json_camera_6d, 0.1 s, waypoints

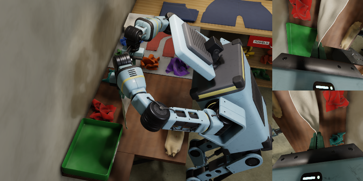R -20 -121 1817, -4 77 63, -98 -15 13, 2. L -68 24 1651, -2 72 69, 98 15 -13, 2. Base. Camera 1387, 3 -75 -67
{"right": {"position": [-0.020, -0.121, 1.817], "rotation": [-0.195, 0.616, -0.763, -0.980, -0.152, 0.128], "gripper": 0.002}, "left": {"position": [-0.068, 0.024, 1.651], "rotation": [0.199, -0.672, 0.713, 0.980, 0.154, -0.128], "gripper": 0.002}, "base": [0.000, 0.000, 0.000]}

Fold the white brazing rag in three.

{"right": {"position": [-0.006, -0.099, 1.830], "rotation": [-0.192, 0.601, -0.776, -0.980, -0.156, 0.122], "gripper": 0.000}, "left": {"position": [-0.048, 0.047, 1.671], "rotation": [0.199, -0.672, 0.713, 0.980, 0.153, -0.129], "gripper": 0.000}, "base": [0.000, 0.000, 0.000]}
